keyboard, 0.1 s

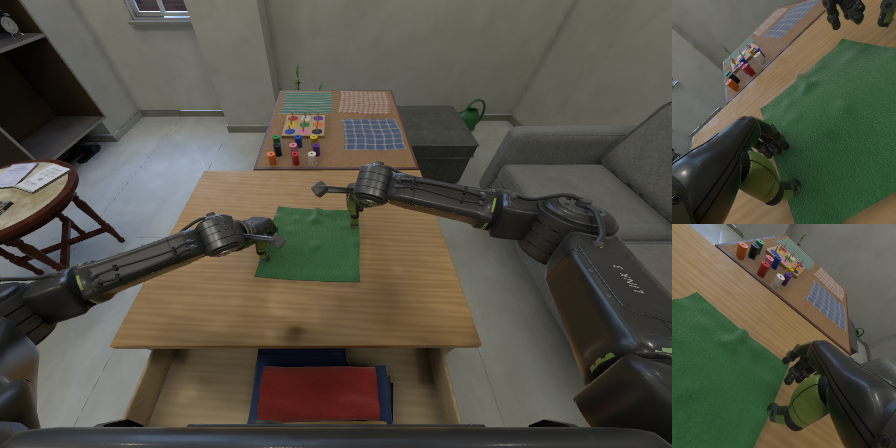R 45 502 446, -4 100 -3, -3 3 100, 48, tips 15 17 124, 21 96 125, 4 65 126, -12 76 122, -27 79 109. L -179 555 378, 3 100 1, -14 2 -99, 44, tips 15 -17 125, 21 -76 125, 4 -77 125, -12 -77 121, -28 -79 109. Base. Head 0 50. Camera 1332, 0 77 64, 100 0 0

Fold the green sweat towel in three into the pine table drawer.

R> a1 s5 x1 index 0 -4 0
